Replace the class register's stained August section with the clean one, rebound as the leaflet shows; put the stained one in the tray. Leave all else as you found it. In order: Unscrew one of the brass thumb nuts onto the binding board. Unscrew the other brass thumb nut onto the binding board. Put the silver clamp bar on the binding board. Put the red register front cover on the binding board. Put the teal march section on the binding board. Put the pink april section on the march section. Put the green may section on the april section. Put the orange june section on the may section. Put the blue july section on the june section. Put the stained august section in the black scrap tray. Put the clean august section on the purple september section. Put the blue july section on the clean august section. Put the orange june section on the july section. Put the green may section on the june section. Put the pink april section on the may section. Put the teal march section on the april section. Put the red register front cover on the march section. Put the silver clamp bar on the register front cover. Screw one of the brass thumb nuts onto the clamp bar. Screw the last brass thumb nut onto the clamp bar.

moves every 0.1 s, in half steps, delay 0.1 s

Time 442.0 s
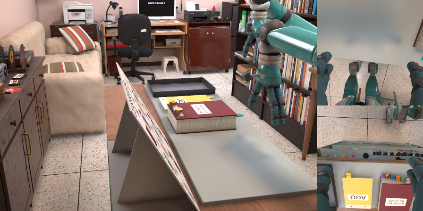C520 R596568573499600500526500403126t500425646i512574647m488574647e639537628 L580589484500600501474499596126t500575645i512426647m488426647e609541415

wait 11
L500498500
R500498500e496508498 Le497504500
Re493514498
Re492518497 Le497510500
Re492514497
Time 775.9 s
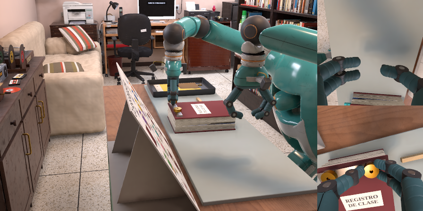C520 R515598536500600500502500600015t500484645i512514646m488518646e543542605 L562585461501600500402501482030t500524629i512477631m488477630e623544423

Rt500514494i500492497m500488495
R500500500500494500500t500505498i500497499m500496498
R501500501500484500500t500499500i500501500m500501500
R501500501500454500500t500498500i500502500m500502500
R501500501500422500500t500497500i500503500m500503500
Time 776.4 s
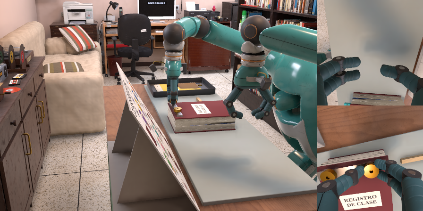C520 R515597536500600500497500600018t500482645i512515646m488519646e543542605 L562585461501600500402501482030t500524629i512477631m488477630e623544423

R503500500500402500500t500497500i500504500m500504500e497508503
R504500502501394499500m500502500
R503500503501390499500t500498500i500503500
R501502501500390500500i500503500
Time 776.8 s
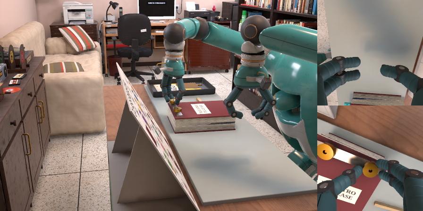C520 R516597536500600501434499575026t500478645i512519646m488522646e542545606 L562585461500600500402501482030t500524629i512477631m488477630e623544423

R501500501499390499500e497508503
R500500503501390499500t500499500i500502500m500501500
R500500503500390500500
R501500501499390499500
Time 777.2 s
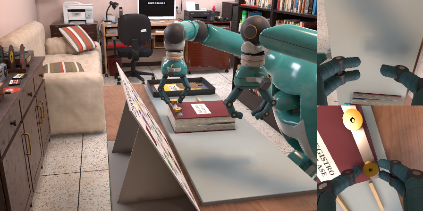C520 R516597537500600501400500502028t500477645i512522646m488522646e541547607 L562585461501600500402501483030t500524629i512477631m488477630e623544423

R499500501500390500500e499504501
R499500501501390499500
R499500501501390499500
R499502501500390500500
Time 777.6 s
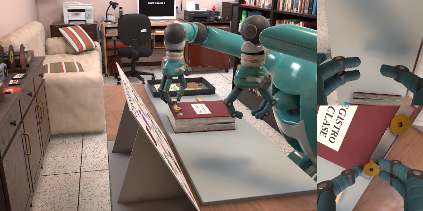C520 R516597537500600500431500427030t500476645i512523646m488523646e541549607 L562585461500600500402501482030t500524629i512477631m488477630e623544423

R497500500500388500500e499508501
R497500500501390499500
R499498499501390499500
R499500499499390499500e497508497
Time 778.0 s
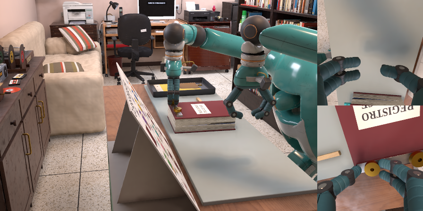C520 R515597537500600500508501400030t500476645i512523646m488523646e540552607 L562585461501600500402501482030t500524629i512477631m488477631e623544423

R497502500499390499500
R497502500500390500500
R500500497500390500500e499504496
R500500497501390499500
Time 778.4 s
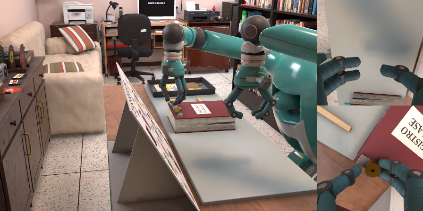C520 R515598537500600500579500439030t500476645i512523646m488523646e539555606 L562585461501600500402501482030t500524629i512477631m488477630e623544423

R499500499500390500500
R499502499500390500500
R500498497500388500500e499504499
R501500499500390500500
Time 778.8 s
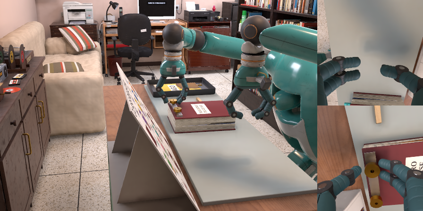C520 R515597537500600500598500517030t500476645i512523646m488523646e539556605 L562585461501600500402501482030t500524629i512477631m488477630e623544423

R501500499500390500500
R503500497501396499500e500502497
R501500499501436499500
R500500500500478500500
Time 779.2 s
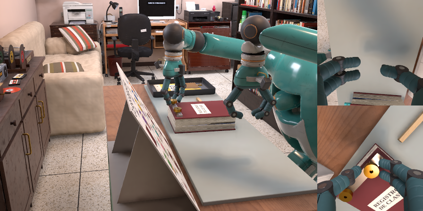C520 R515597536500600501555500584030t500476645i512523646m488523646e539557605 L562585461501600500402501483030t500524629i512477631m488477630e623544423

R500500500
hold
Rt500504500i500496500m500496500
Rt500505500m500495500
Rt500505500i500496500
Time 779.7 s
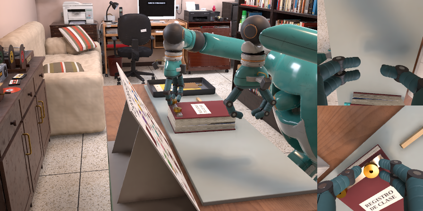C520 R515597536500600501546500589028t500477645i512522646m488523646e539557605 L562585461501600500402501482030t500524629i512477631m488477630e623544423

Rt500504500i500496500m500495500
Rt500507498i500496499m500495499
Rt500520490i500485494m500485494
R500500500500502500500t500531482i500477489m500476488
R500500500500510500500t500529483i500479490m500477489
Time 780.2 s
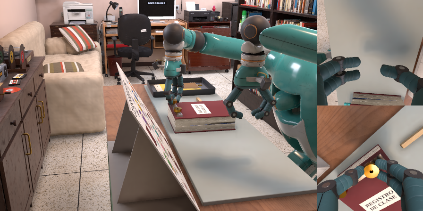C520 R515597536500600501547500588017t500483645i512516645m488518646e539557605 L562585461501600500402501482030t500524629i512477631m488477630e623544423

R501498499500524500500t500524488i500483493m500480492
R501498499500548500500i500485495m500479492
R503498500499570501500t500527486i500482493m500475489
R503498500499590501500t500530483i500479491m500472487e501490504
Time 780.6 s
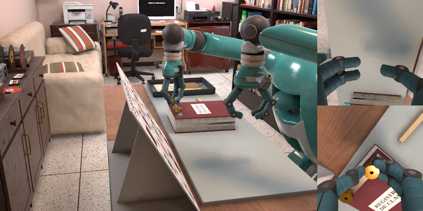C520 R515598537500600501568499573015t500484644i512514645m488518646e539557605 L562585461501600500402501482030t500524629i512477631m488477630e623544423

R501498499500604500500t500529484i500480491
R501498499499610501500t500528485i500484492m500473488
R501498499500612503500t500525487i500487494m500474489e503492503 Le501502501
R501498499500612503500t500524488i500489495m500476490
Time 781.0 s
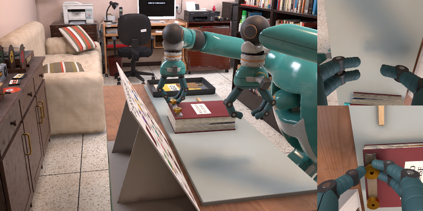C520 R515598537500600500600500504013t500485644i512511644m488518646e539556606 L562585461501600500402501483030t500524629i512477631m488477630e624543423

R500498497499612501500t500522489i500489495
R499498499499612501500t500522490i500490496m500477491e503486503
R499498499499612501500t500521490i500490496m500478491 Le499504499
R496498498501612501500
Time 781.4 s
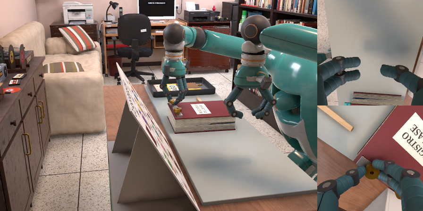C520 R516597537500600500570500429013t500485644i512512645m488519647e540554607 L562584461500600500402500482030t500524629i512477631m488477630e624543423

R496500498501612501500t500519491i500491496m500478491
R494500500500612503500t500518492m500479491e503490503
R496500501500612503500t500517492i500492496
R494500503501614501500i500492497m500480492e503488500
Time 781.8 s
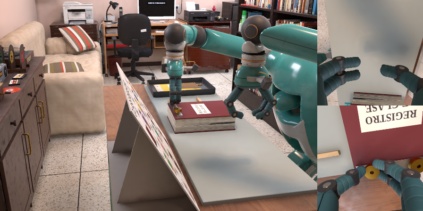C520 R517598537500600500495500400014t500485644i512512645m488519646e540552607 L562585460500600500402501482030t500524629i512477631m488477630e624544423

R494500503501614501500t500517493i500493497
R494500503500612503500e504484502
R494500505500612503500
R494500505500614500500
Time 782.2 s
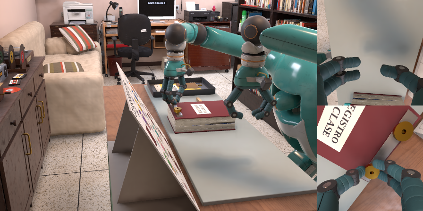C520 R517598536500600500423500436014t500485644i512512645m488519646e541550606 L562585460501600500402501482030t500524629i512477631m488477630e624543423

R494500505500614500500t500516493m500481492
R497500506501612501500t500515493i500494497e506484503
R497500506501612501500i500494498m500482493
R498500507500612500500t500514494
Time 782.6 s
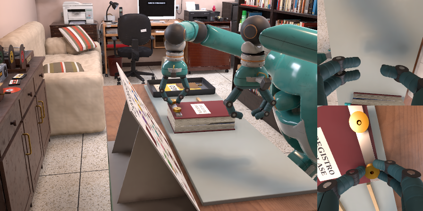C520 R516598536500600500401500515014t500485644i512513645m488519646e541548606 L562585460501600500402501482030t500524629i512477631m488477630e624543423

R498500504500612500500e506486503
R500500503500612500500
R501498504500612500500
R503500503500612500500
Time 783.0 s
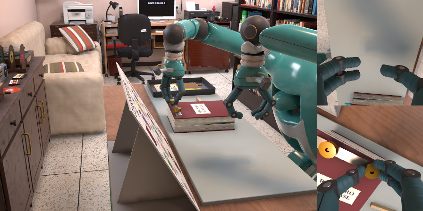C520 R515598536500600500444500583014t500485645i512513645m488519646e542545606 L562585460501600500402501483030t500524629i512477631m488477630e624543423

R503500503500604500500e504484496
R504498502500566500500
hold
Ri500495498
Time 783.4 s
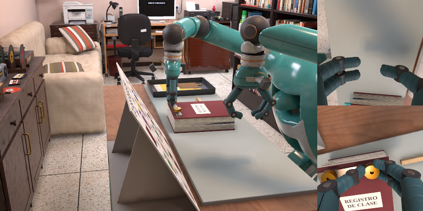C520 R515598536499600500501500600014t500484645i512513645m488519646e543543606 L562585461501600500402501483030t500524629i512477631m488477630e624543423

hold
Rt500511496i500496499m500486495
R507500499501496499500t500504499i500499500m500495499
R507500499501486499500t500499500i500501500m500501500
R507500499500454500500t500498500i500502500m500502500
R507500499499420499500t500497500i500503500m500503500
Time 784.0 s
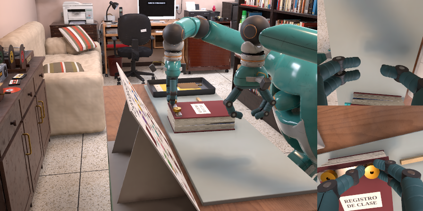C520 R515598536500600501497499600017t500483645i512514646m488520647e543543605 L562585461501600500402501482030t500524629i512477631m488477631e624543423

R507500502500400497500t500497500i500503500m500504500e497508503
R504500502501392499500t500497499i500502499
R501500501500392500500i500501499m500501500
R501502501500390500500t500499500m500499500
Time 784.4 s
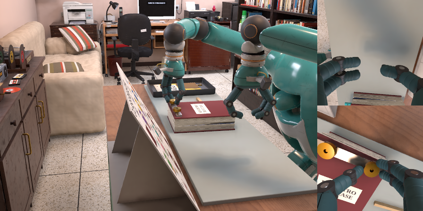C520 R516598536500600501434500575025t500480645i512519646m488524647e542545606 L562585461500600500402501482030t500524629i512477631m488477630e624543423

R501500501500390500500e496512501
R500500503500390500500
R500500503501390499500t500499501i500502501e499506501
R500500503501390499500t500498500i500503501
